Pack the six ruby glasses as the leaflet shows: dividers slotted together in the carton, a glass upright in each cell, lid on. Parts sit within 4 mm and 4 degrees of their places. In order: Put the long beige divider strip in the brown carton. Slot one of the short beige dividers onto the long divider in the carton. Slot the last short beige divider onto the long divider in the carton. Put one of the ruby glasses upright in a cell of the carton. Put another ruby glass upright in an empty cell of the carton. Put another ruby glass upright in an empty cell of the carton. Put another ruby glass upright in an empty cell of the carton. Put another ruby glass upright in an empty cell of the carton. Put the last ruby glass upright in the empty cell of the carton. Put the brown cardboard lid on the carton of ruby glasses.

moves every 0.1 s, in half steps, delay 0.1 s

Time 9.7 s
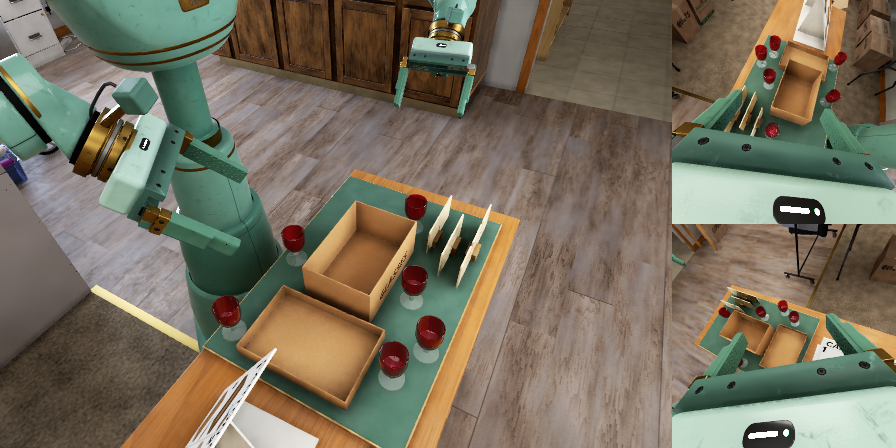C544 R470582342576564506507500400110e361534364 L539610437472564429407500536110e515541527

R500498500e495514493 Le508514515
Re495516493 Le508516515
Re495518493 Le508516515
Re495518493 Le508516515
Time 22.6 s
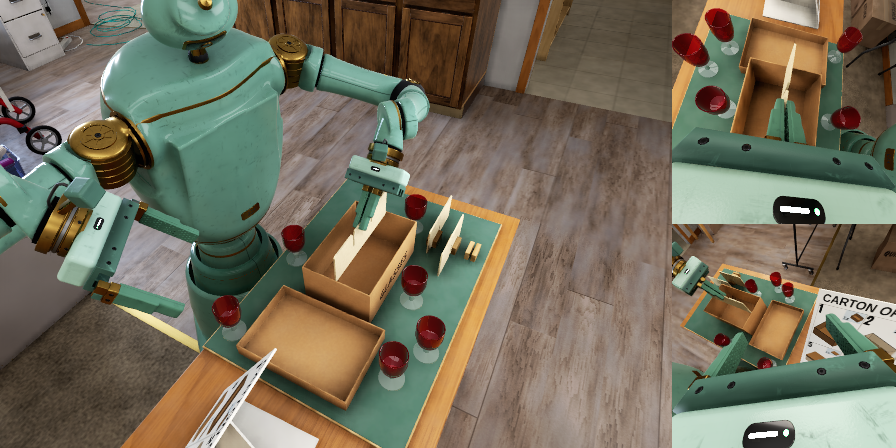C544 R449606340576564506508500400110e350614350 L506652400464571440414500551002e540637500

L500552500
L500552502
L500548502
L500540500
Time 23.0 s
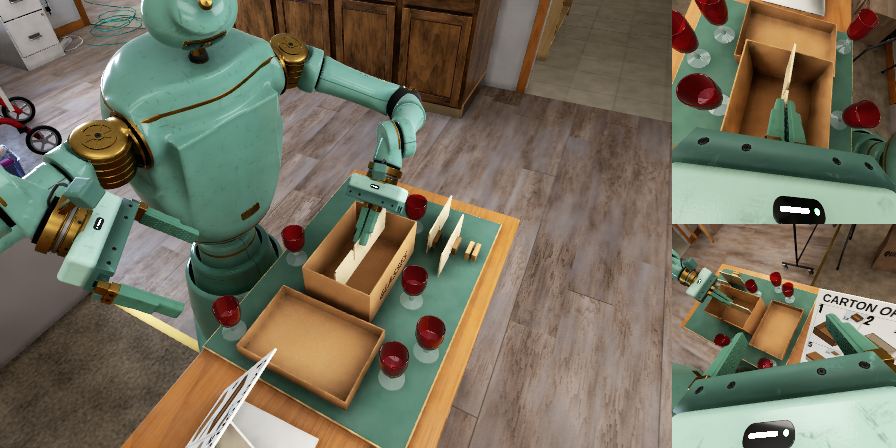C544 R449606340576564506508500400110e350614350 L506664400464571440414500551002e538643502

L500536500
L500534502
L500520502
hold
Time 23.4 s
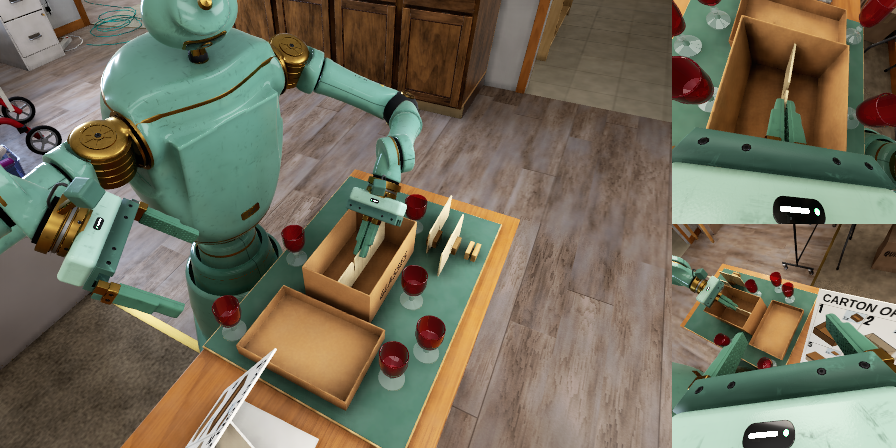C544 R449606340576564506508500400110e350614350 L506672400464571440414500551002e536647504

hold
hold
L500502500500500502518
hold
L500500500500500500500
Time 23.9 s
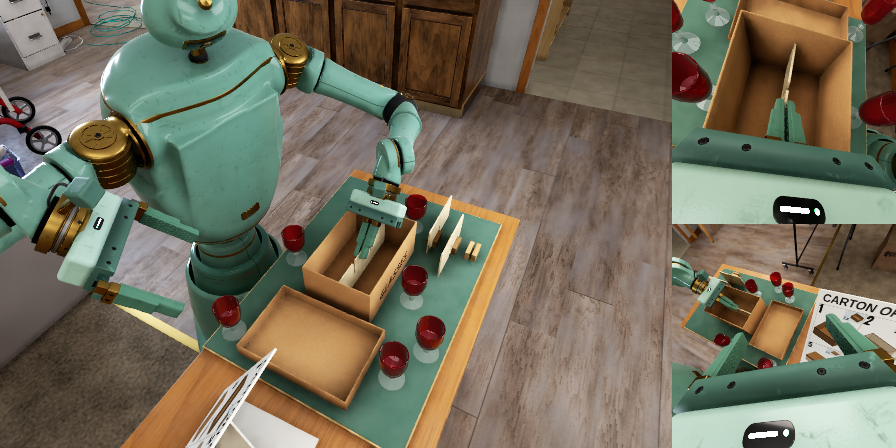C544 R449606340576564506508500400110e350614350 L506673400464571440414500551013e536647504

hold
L498478502
L498446502
L505424505
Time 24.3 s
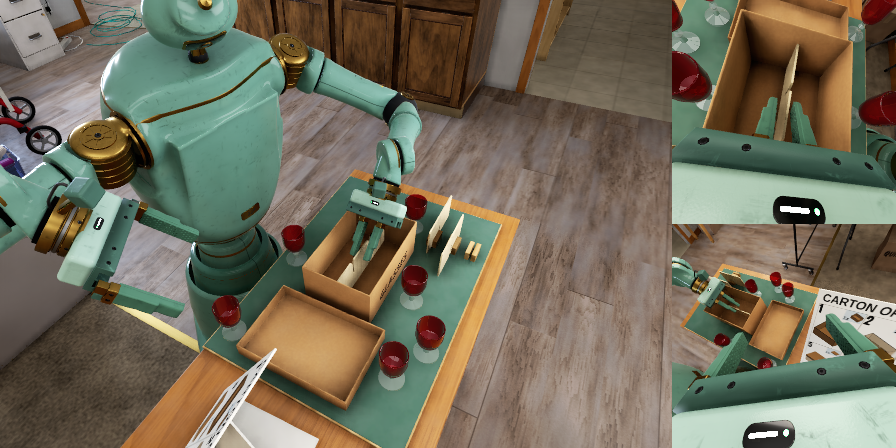C544 R449606340576564506508500400110e350614350 L506671400464571440414500551020e537647504

L516416513
L534432527500500500506
L558464545
R500498502 L576490556
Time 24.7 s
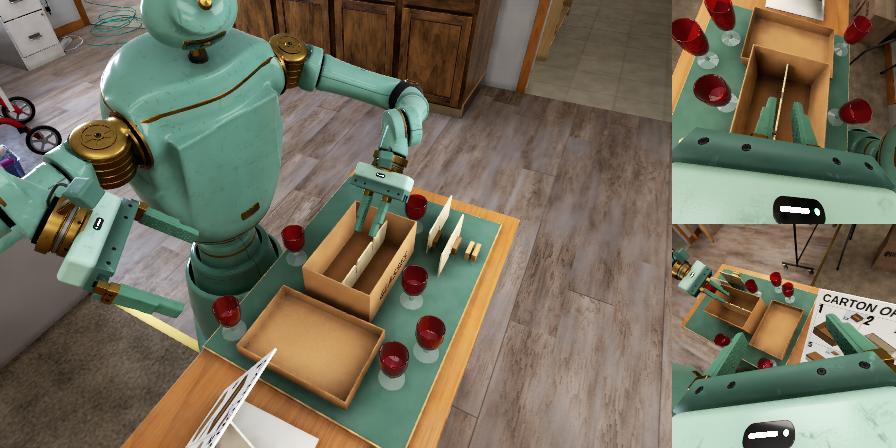C544 R449606340576564506508500400110e350614350 L510656403464571440414500551027e540638505

L580504559
L580508559502500500500
L580510559
L580510559
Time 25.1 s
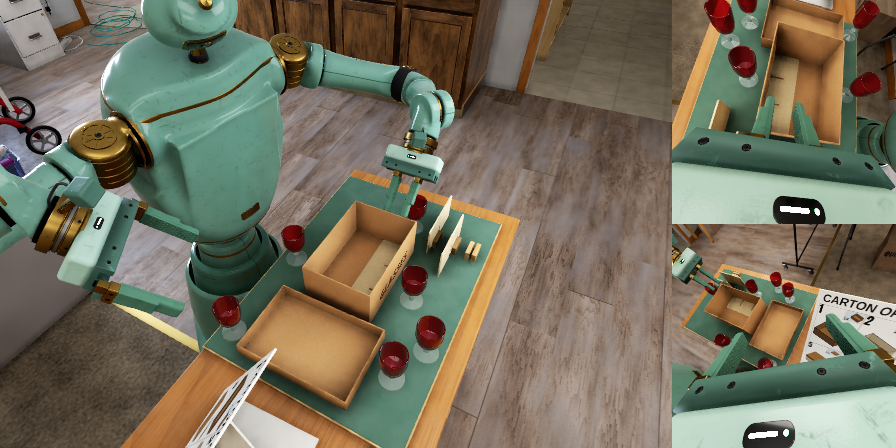C544 R449606340576564506508500400110e350614350 L527655415464571440414499551026e541635518

L578510560500500498500
L578508560502500498500
L580508559
L571508551
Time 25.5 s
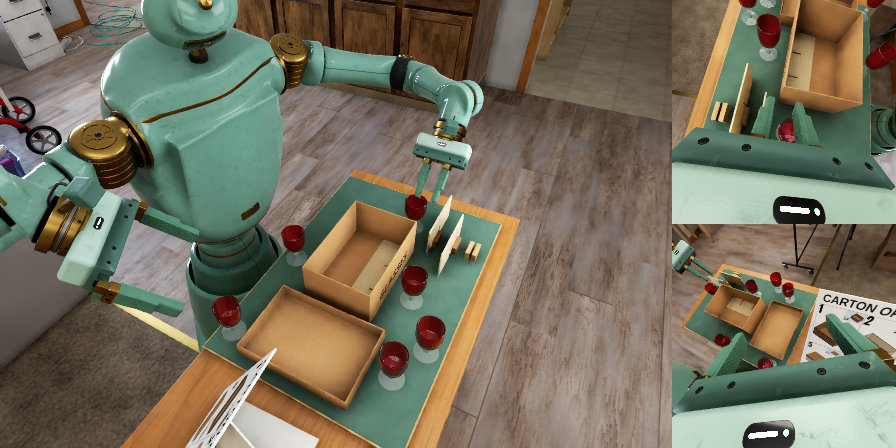C544 R449606340576564506508500400110e350614350 L544657428464572440414500551026e540633528

L556508543
L536504528
L516500513
hold
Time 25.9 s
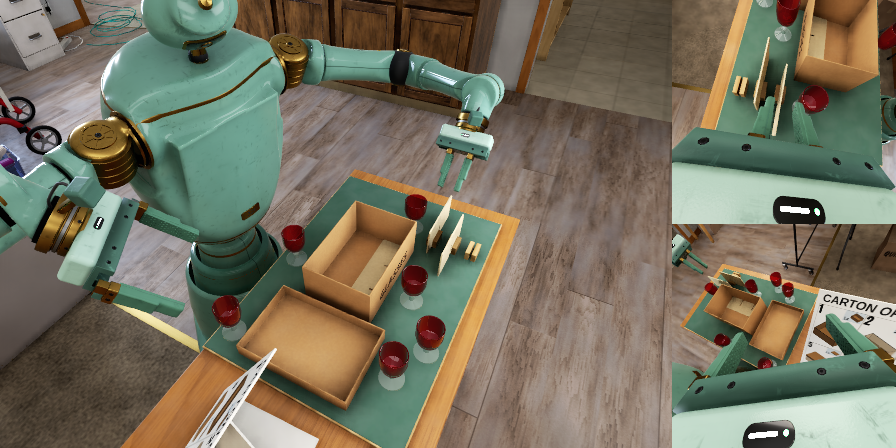C544 R449606340576564506508500400110e350614350 L557659437464572440414499551026e539631531

hold
hold
hold
L472496482509500493540
L445492461520500489540
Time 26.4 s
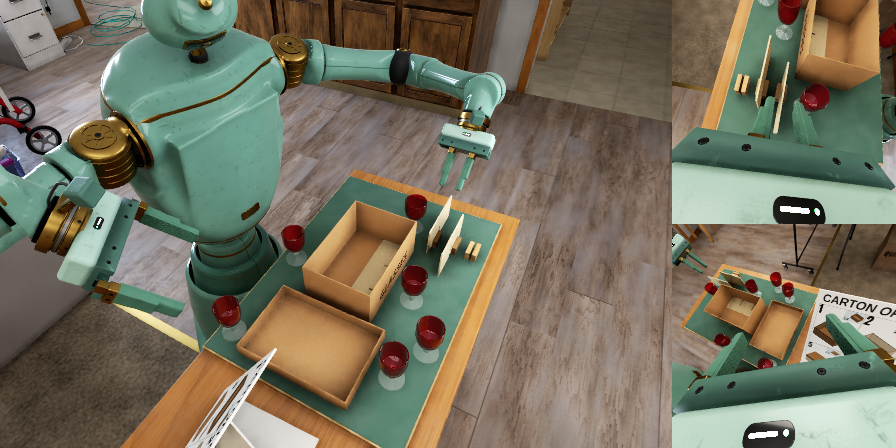C544 R449606340576564506508500400110e350614350 L558659438464572441414499551026e539630531

L429490449527500484540
L423488446529500482518
L421488446531500482500
L419486445531498482500
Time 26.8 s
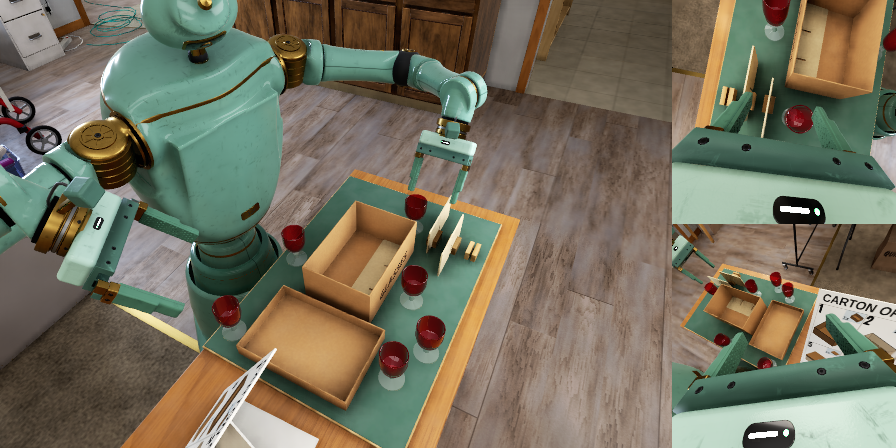C544 R449606340576564506508500400110e351614350 L544657428473585455414500551084e542627521

L419486445531500482500
L419486445529500482500
L421486446529500482500
L421490446531500484500
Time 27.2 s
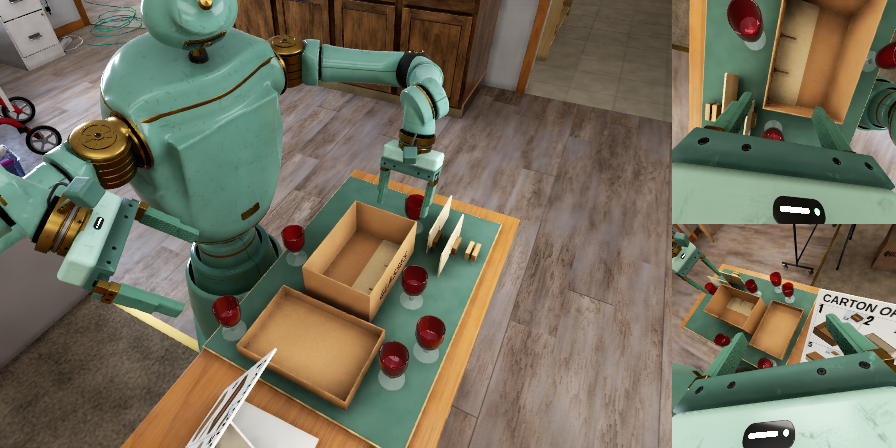C544 R449606340576564506508500400110e351614350 L526654416486596476414500550084e543618499

L423506448529500484500
L428528453526500486500
L454560469516500490500e466520430
L480586487507500495500e484552471
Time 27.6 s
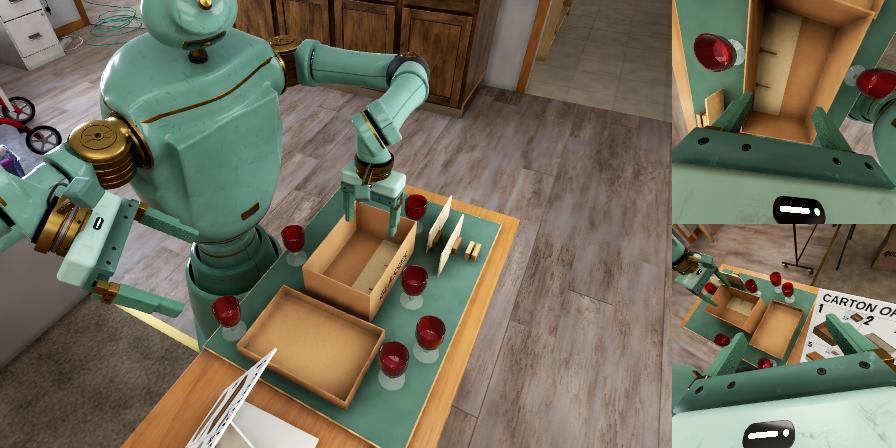C544 R449606340576564506508500400110e351614350 L510656405498600498413499550084e534610474

L496590499e497558495
L502578500e500552502
L504566499
L502556498
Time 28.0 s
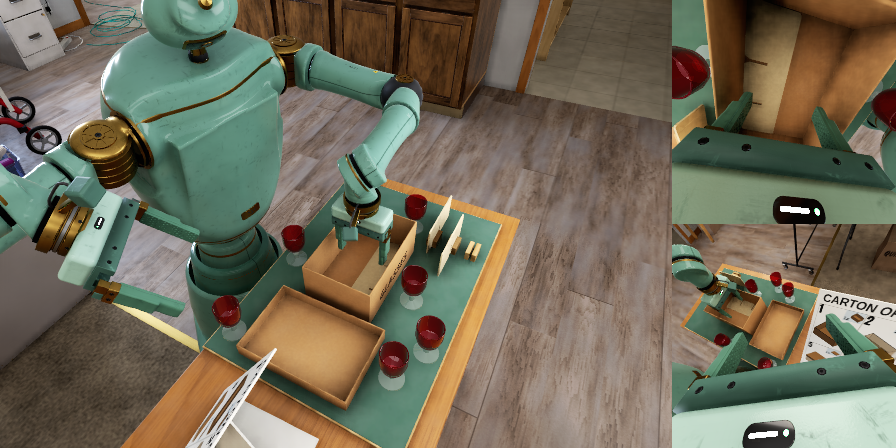C544 R449606340576564506508500400110e351614350 L507674403500600501413499550084e532621470

L502532500
hold
hold
hold
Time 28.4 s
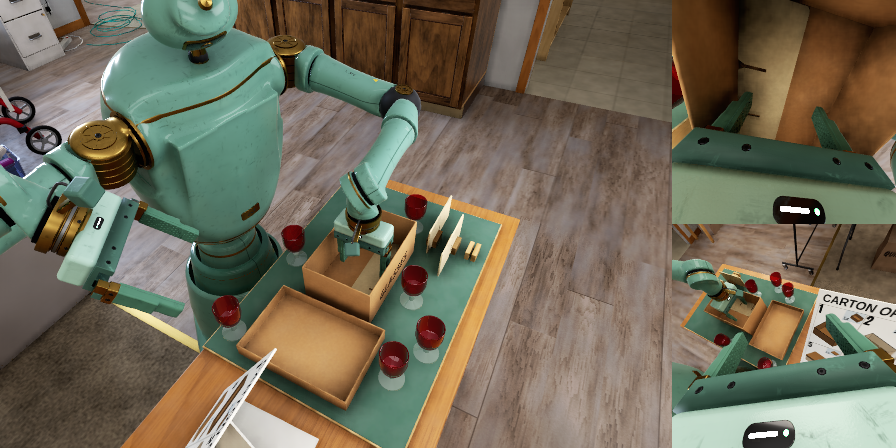C544 R449606340576564506508500400110e351614350 L508682402500600501413500550084e532625471

hold
L502512498500502502500
L507522497
L506522499
L502516500500500500497
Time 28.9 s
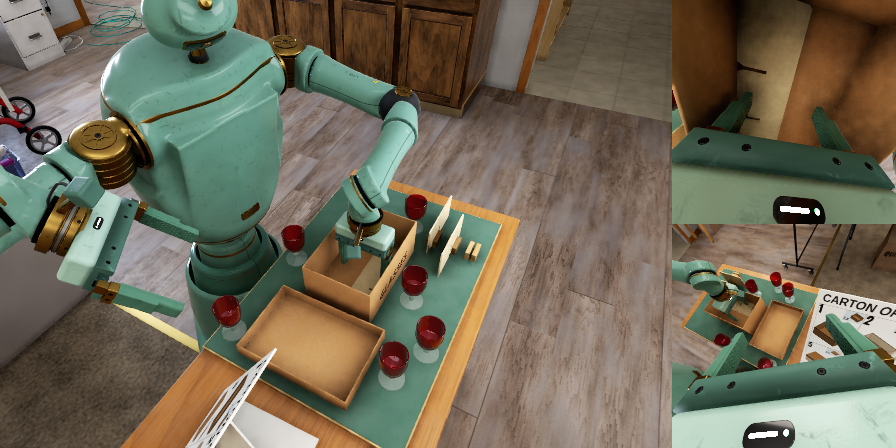C544 R449606340576564506508500400110e351614350 L508685402499600501414499551084e531627471

L498508502
L493502503502500500494
L491502505
L491502507500502502494
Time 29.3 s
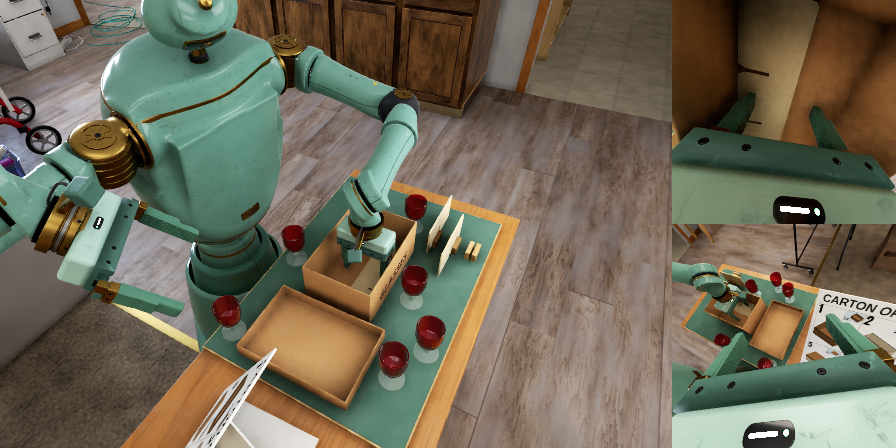C544 R449606340576564506508500400110e351614350 L509686402500600501414499551076e531628471

L489502506
L489502506502500502493
L489502506
L489502508500500500495
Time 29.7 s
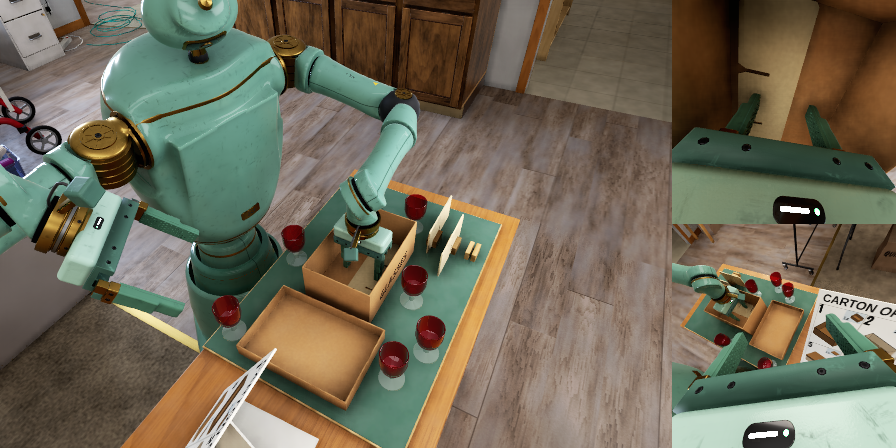C544 R449606340576564506508500400110e351614350 L507686403499600501414499551064e531628471

L489504508
L489502506
L493496505
L496490501
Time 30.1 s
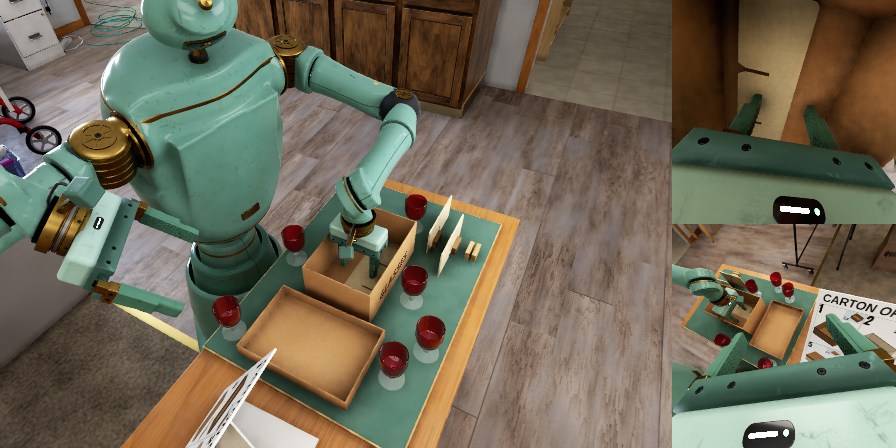C544 R449606340576564506508500400110e351614350 L505686404500600500414500551060e532628472

L500488500
hold
hold
hold
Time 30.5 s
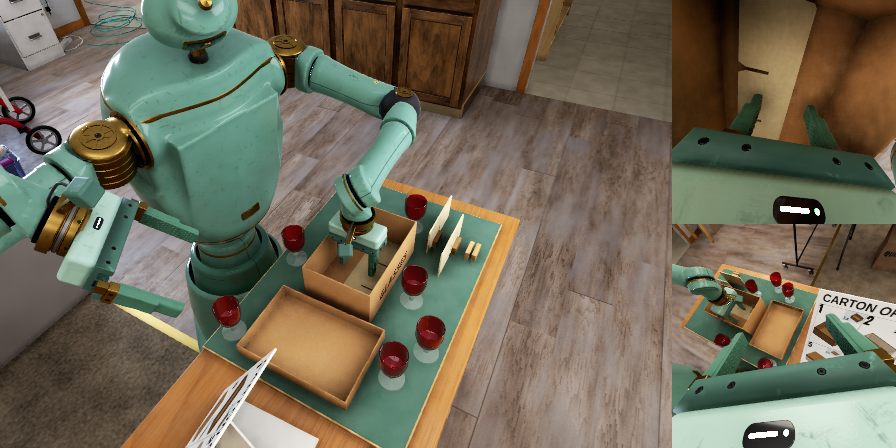C544 R449606340576564506508500400110e351614350 L505685404499600501414499551059e532627472

L500500500500500500527
hold
hold
hold
L504498499
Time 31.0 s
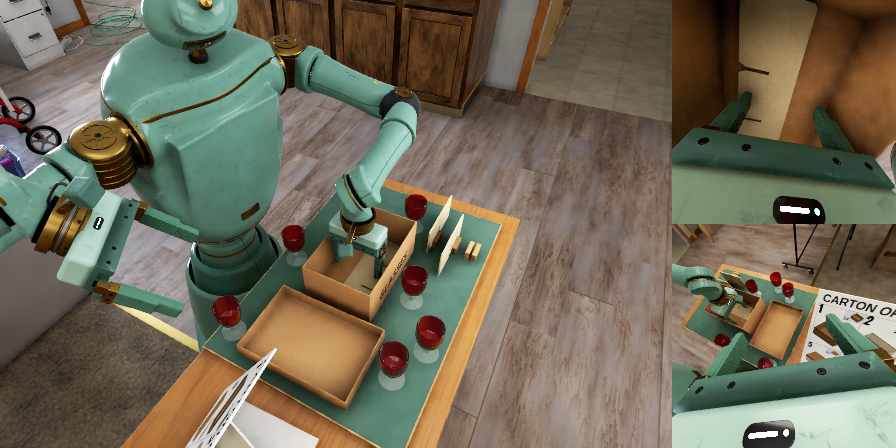C544 R449606340576564506508500400110e351614350 L505685404499600501414499551086e532627471

L513498494498500498500
L518498491
L520498491
L515500492500500498500
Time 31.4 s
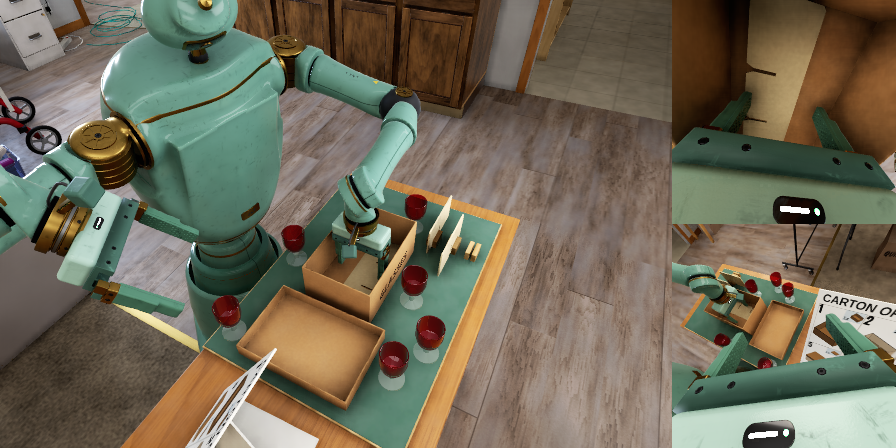C544 R449606340576564506508500400110e351614350 L507685403500600500414500551086e532627471

L509504495
L502506498
L500508502
L500508502
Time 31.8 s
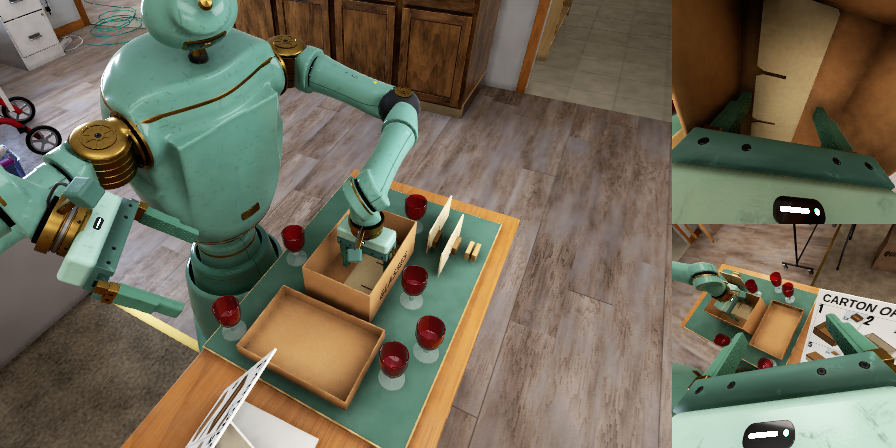C544 R449606340576564506508500400110e351614350 L509686402501600500414500551086e531627471

L500506500
L500504500
hold
hold
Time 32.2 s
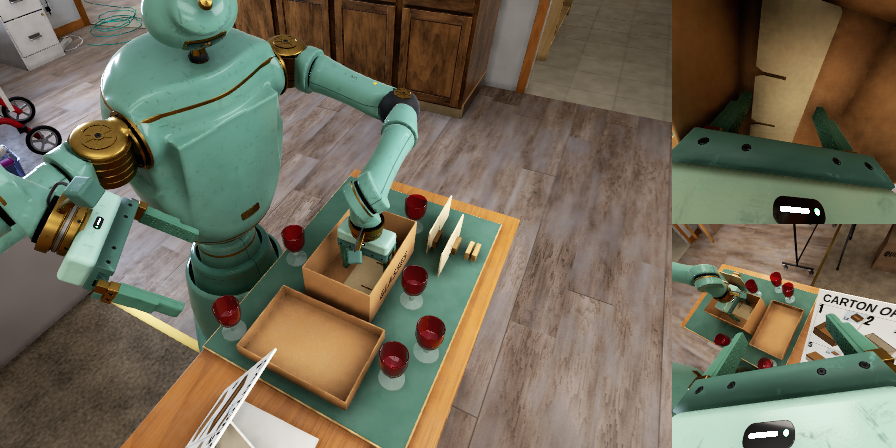C544 R449606340576564506508500400110e351614350 L510687402501600500414500551086e531627471

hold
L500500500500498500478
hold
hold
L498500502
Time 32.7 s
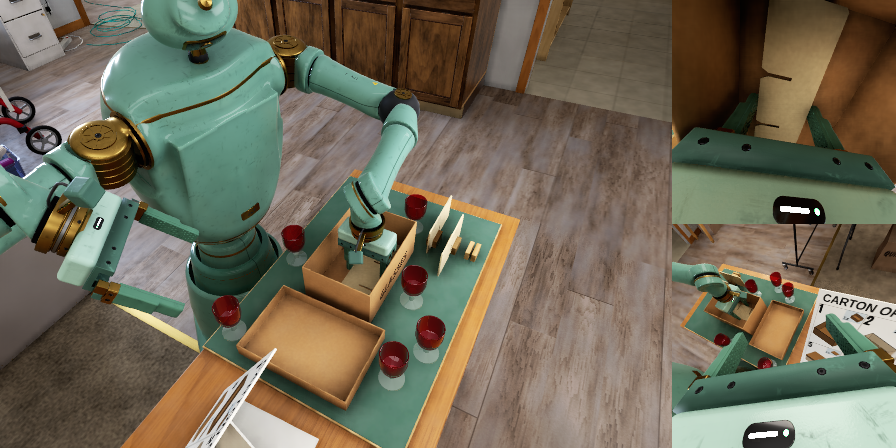C544 R449606340576564506508500400110e351614350 L510687402500600501414500551069e531628471

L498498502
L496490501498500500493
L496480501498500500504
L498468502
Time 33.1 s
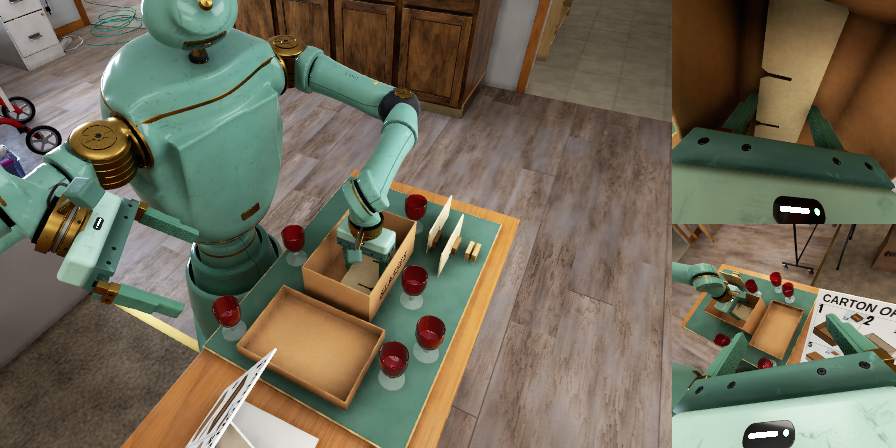C544 R449606340576564506508500400110e351614350 L509686402500600500414501551069e531627471

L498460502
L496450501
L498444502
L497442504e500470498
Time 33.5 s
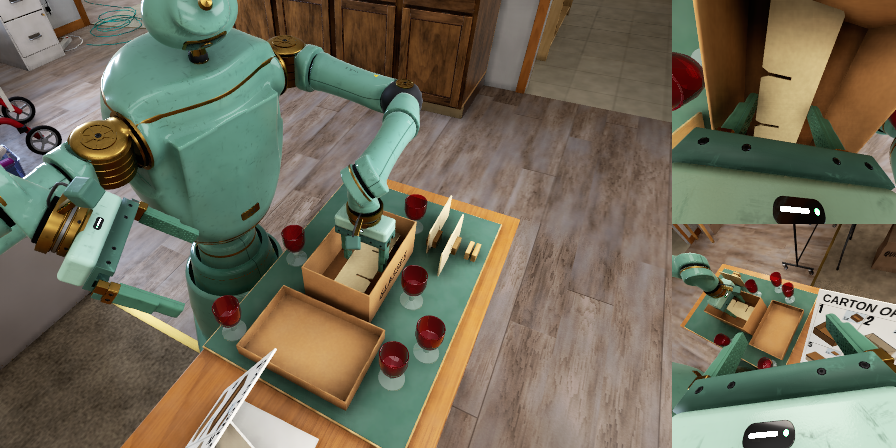C544 R449606340576564506508500400110e351614350 L509676402501600499414501550065e532622471

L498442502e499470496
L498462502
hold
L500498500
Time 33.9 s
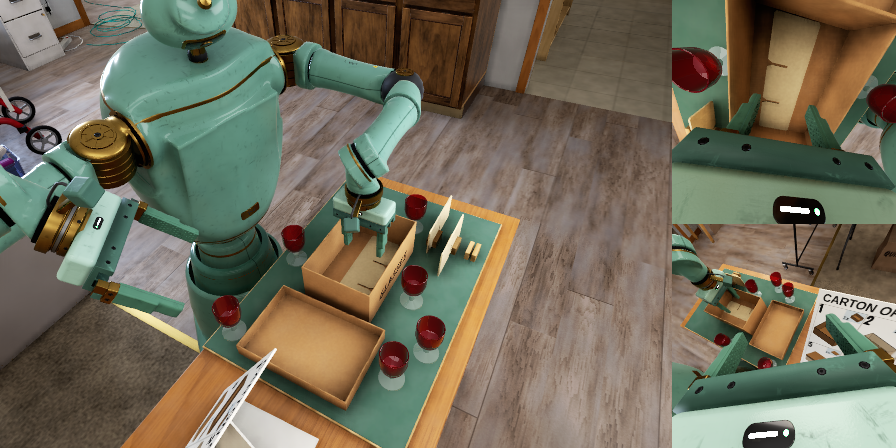C544 R449606340576564506508500400110e350614350 L508667402500600500414501550063e532616471

L500504500500500500517
L500524502
L502546500
L502556500
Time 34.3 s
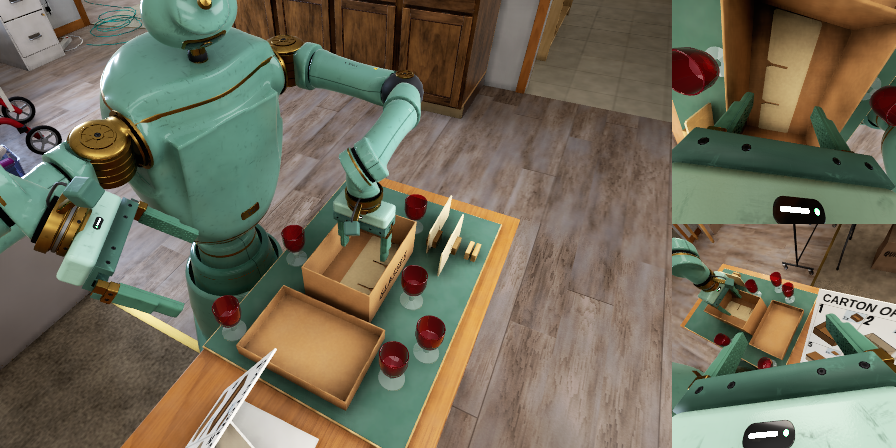C544 R449606340576564506508500400110e350614350 L508671402500600500414500551080e532617471

L502554500
L502548500
L502540500500500500500
L500528500
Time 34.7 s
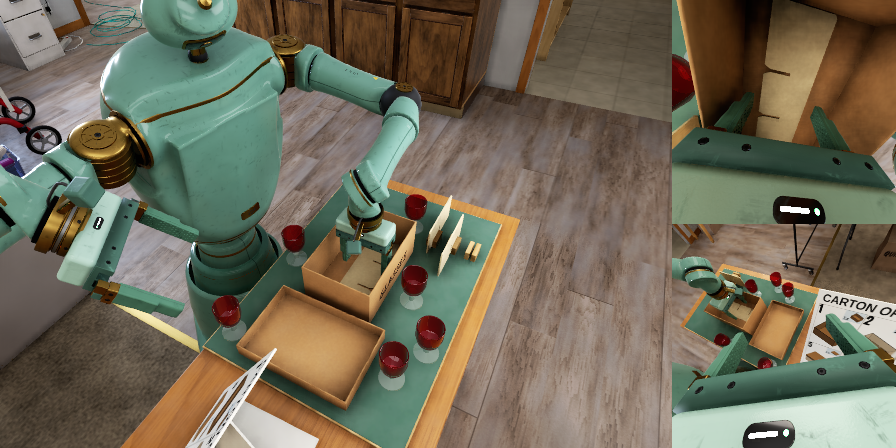C544 R449606340576564506508500400110e350614350 L509682402500600500414500550080e532624471

L500520500
L500516500
L500514502
L500508502
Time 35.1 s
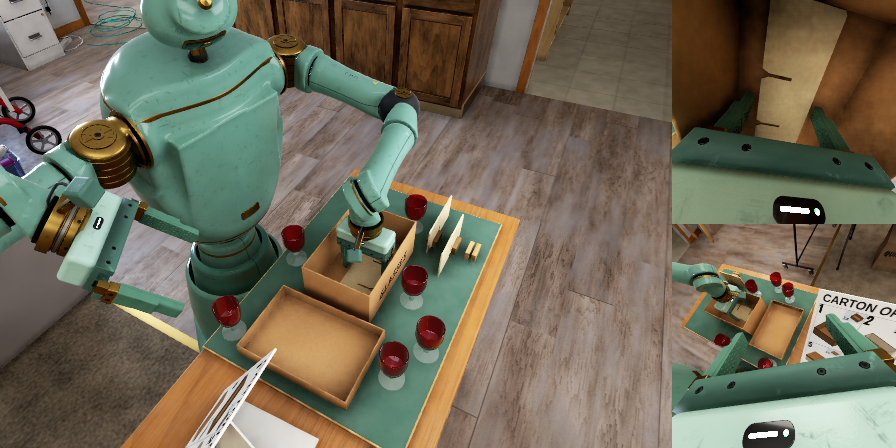C544 R449606340576564506508500400110e350614350 L509687402500600500414500551080e531627471

hold
hold
L500502502500500500493
hold
L500502500500500498487
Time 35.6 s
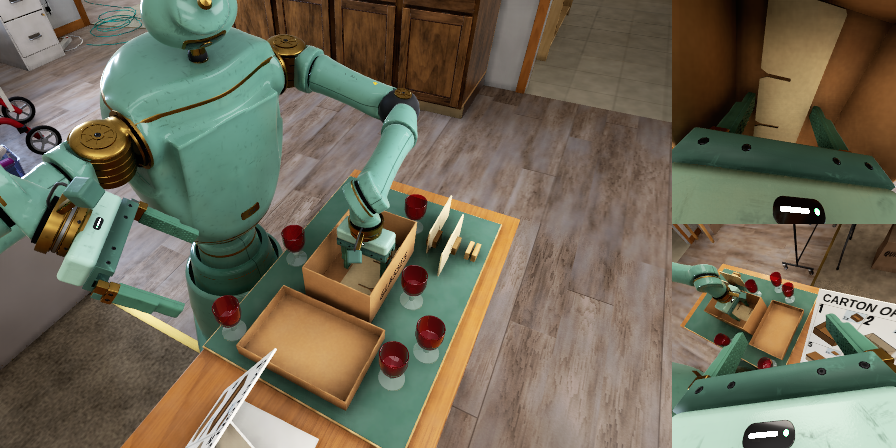C544 R449606340576564506508500400110e350614350 L509687402500600500414500550073e531628471

hold
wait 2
L500498500500500500493
L500494500
L498492500
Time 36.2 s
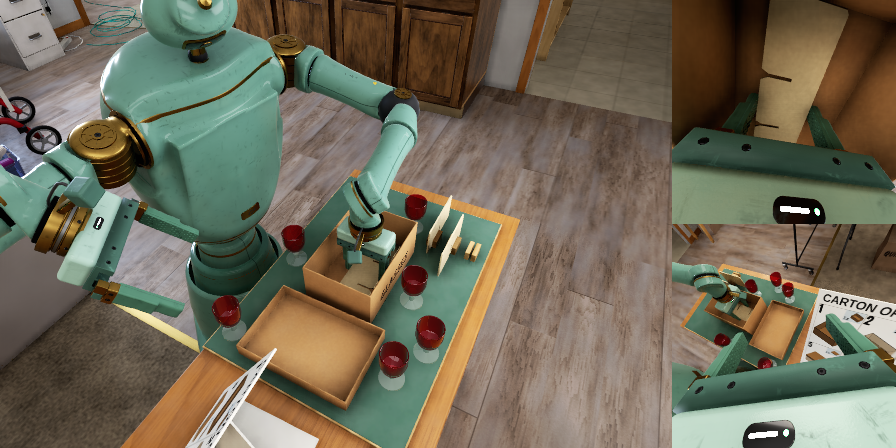C544 R449606340576564506508500400110e350614350 L509687402500600501414500550069e531627471

L498490502
L500490500
L500494500
hold
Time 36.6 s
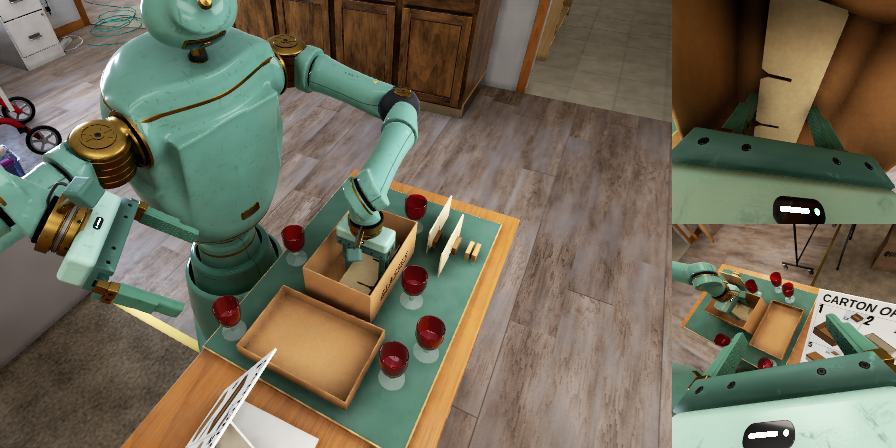C544 R449606340576564506508500400110e350614350 L509685402500600501414500550069e531626471

hold
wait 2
L500486500
L500474502
L500470502
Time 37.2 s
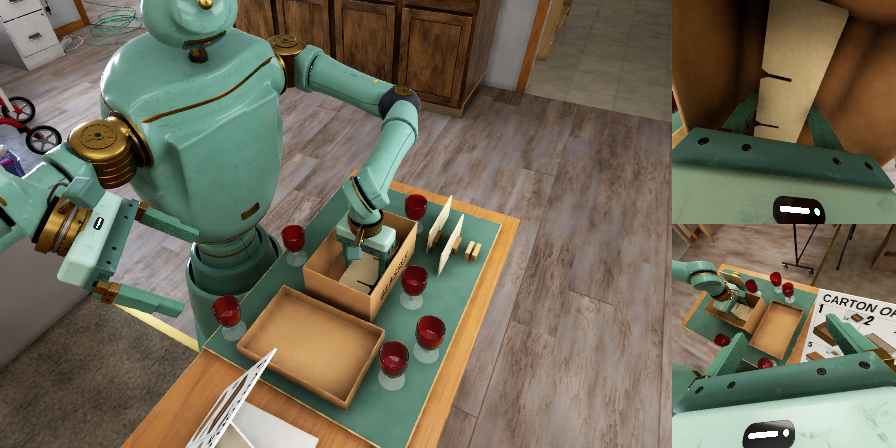C544 R449606340576564506508500400110e350614350 L509683402500600500414500550069e531626470

L500472502
L500472500
L500472500
L498470502
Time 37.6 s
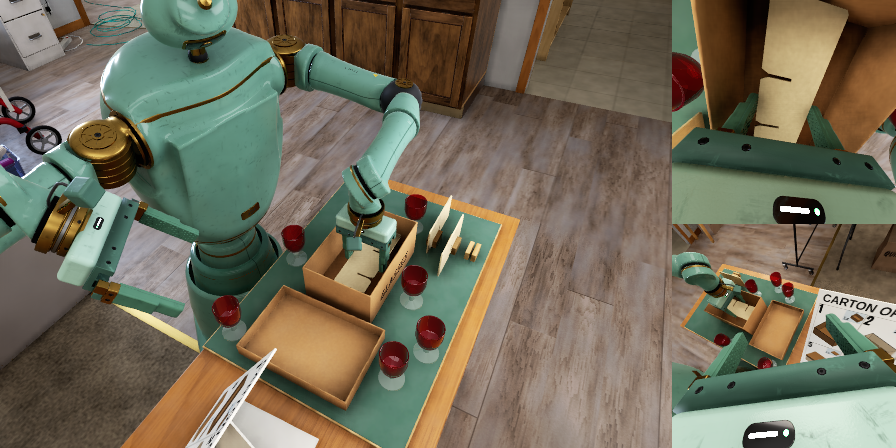C544 R449606340576564506508500400110e350614350 L509677402500600500414500550069e532622471

L498470502500500498500
L500472502e500490500
L500472502
L500472500
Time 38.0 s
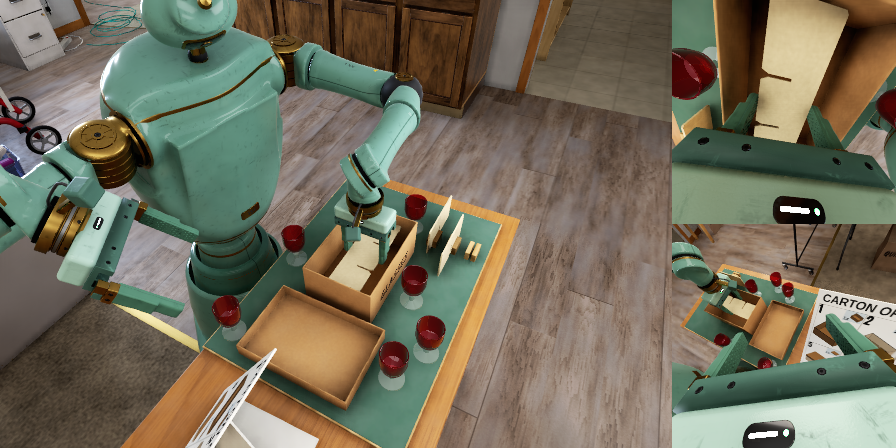C544 R449606340576564506508500400110e350614350 L509671402501600500414500550069e532618470

L500470500
L500468500
L500464502498500500500
L500460502496502497500
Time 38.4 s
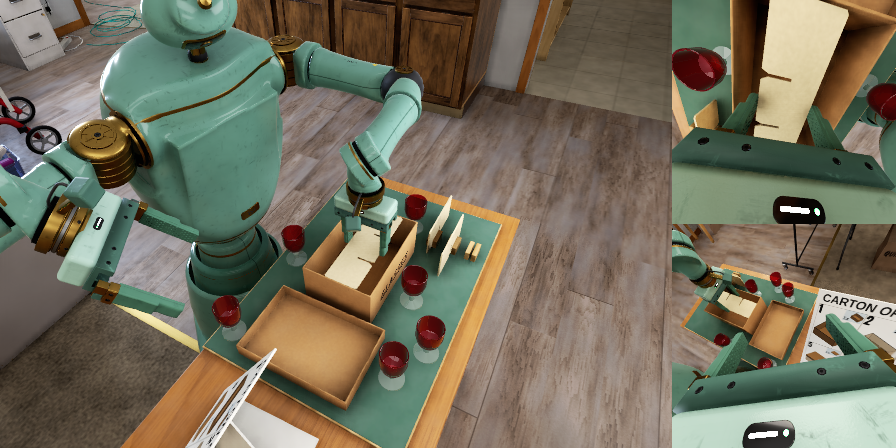C544 R449606340576564506508500400110e350614350 L509665402501600500414501550069e532615470

R503500505502498500460 L504456499493506493500
R528510518510494503460 L509458497486512486500
R554520532519488509460 L511466496481516479500
R574528544524484512460 L513474496479516477500
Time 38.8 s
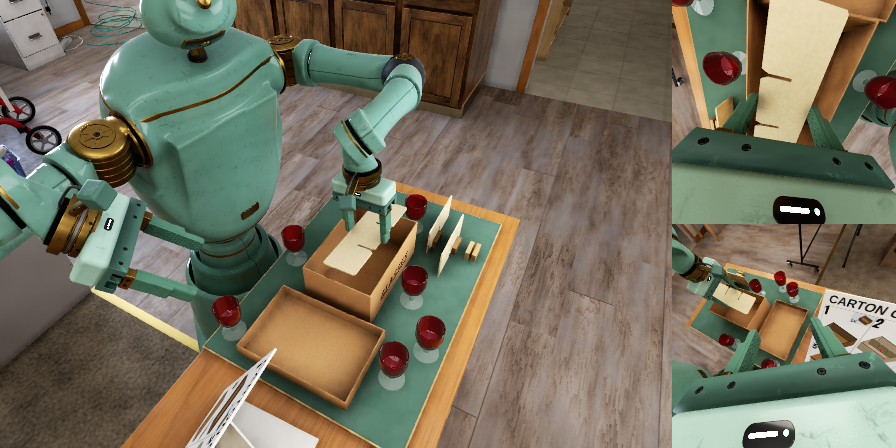C544 R453607342575565512511505401068e353615348 L510656401508599492418512555069e533609472

R582530549527480510500 L513478496477516478500
R581530551529480510500 L512480498477518478500
R581528553528480512500 L510480498479518477500
R581530551528480512500 L511482496479516477500
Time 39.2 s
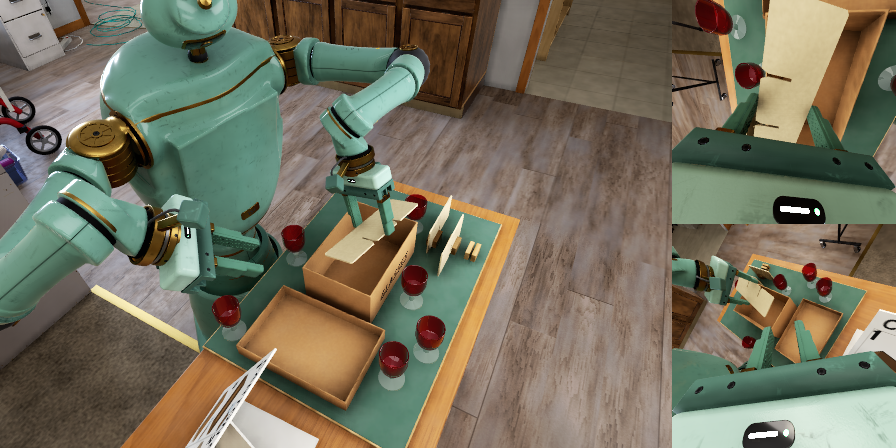C544 R471614352566566536524527407030e374620342 L513651400523594473429535562069e536606477

R579528551529480510500 L511484496477516478500
R579528551529482510500 L513484496477518478500
R579528551528482512500 L510484498477518476500
R579528551529482510500 L509484497477518476500
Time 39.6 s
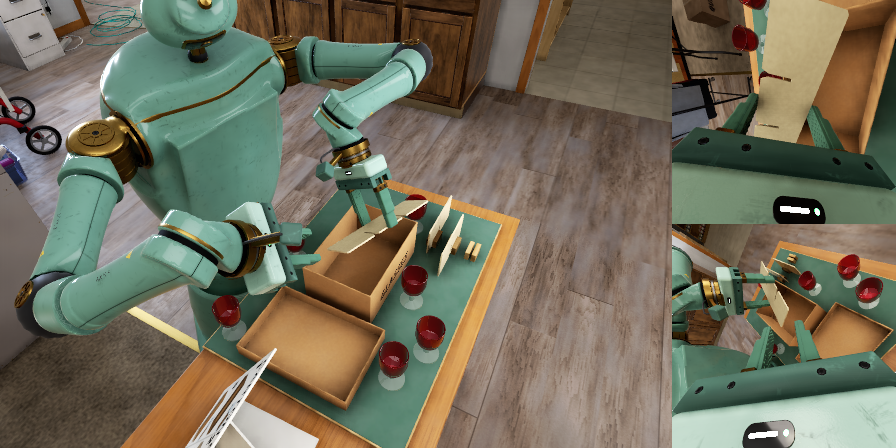C544 R488620363552561559534549420030e396624341 L516648399533583455445556562069e538606483

R575530552527484510500 L509482495479518479500e508496528
R564532556519488507500 L507484497483514481500e507494523
R552534557514492504500 L504486499484512485500e505498521
R538534554508496501500 L502492500491506491500e504502513
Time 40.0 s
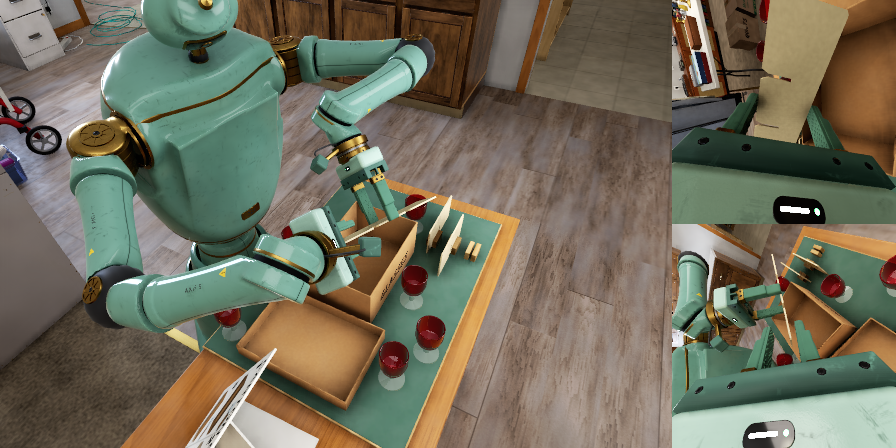C544 R504627374540552575538565434030e416627346 L518645398539569439462572558069e540605489

R527530549 Le501500504
R514518528500500500500 L498500500500500500500
R503506509500500500500
hold
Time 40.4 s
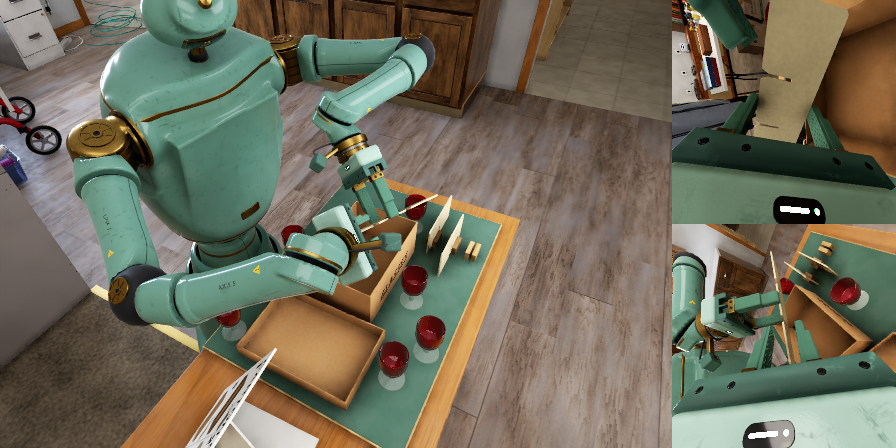C544 R509633382539551577539567436030e421632350 L518644398539567436465575557069e540605491

L500498500
hold
hold
L500498502
R498496502
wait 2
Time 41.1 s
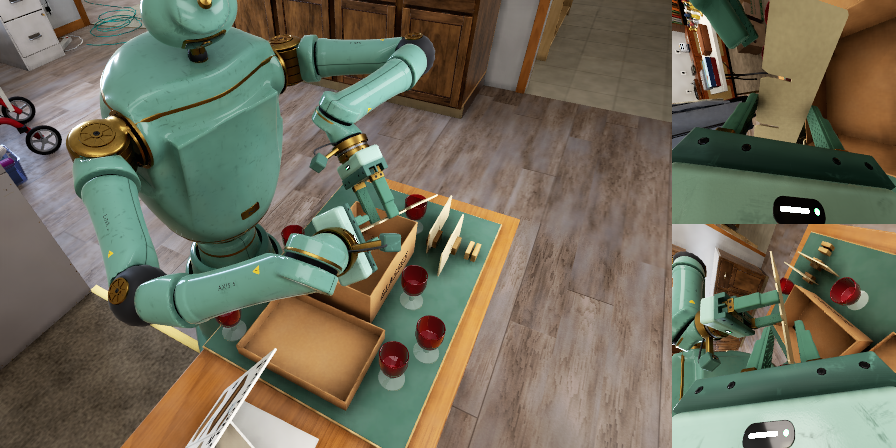C544 R509633382539551577539567436030e421632350 L518644398539567437465575557069e540605491

hold
R500510512
R498520524
R498522528498498500500
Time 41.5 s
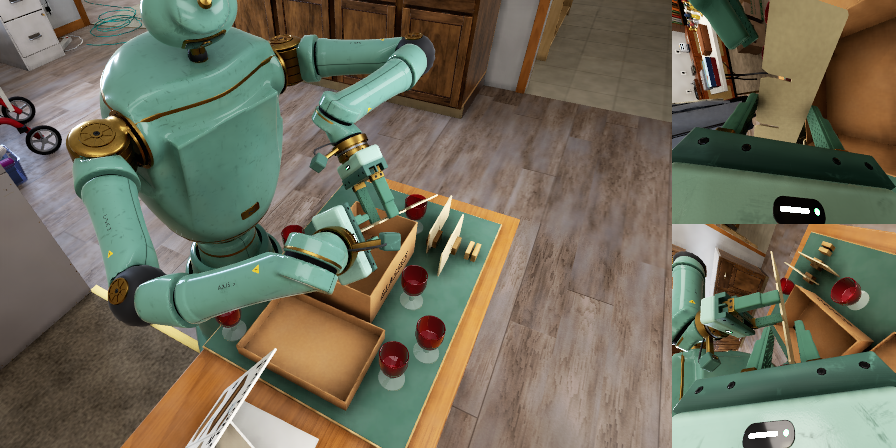C544 R509633383539551577539567436030e421632350 L518644398539567437465575557069e540605491

R498518524
R499512518
R498506510
R499502504
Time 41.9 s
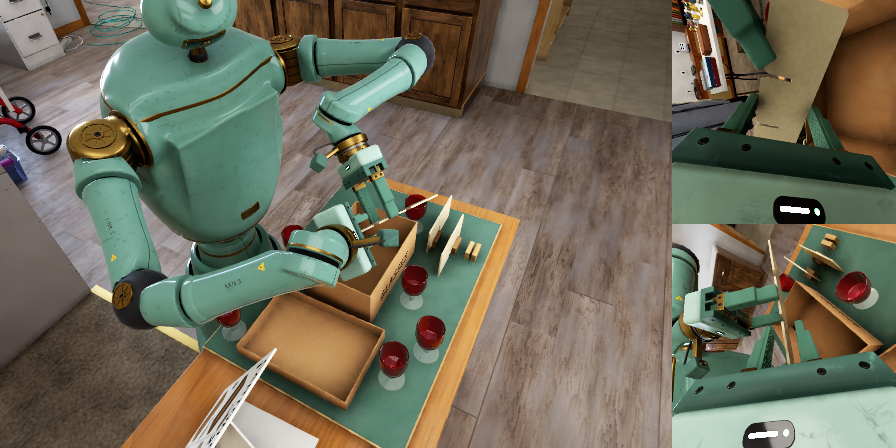C544 R509637388538551577539566436030e421636351 L518644398539567437465575557069e540605491

hold
R500500502500500500470
hold
R498498500
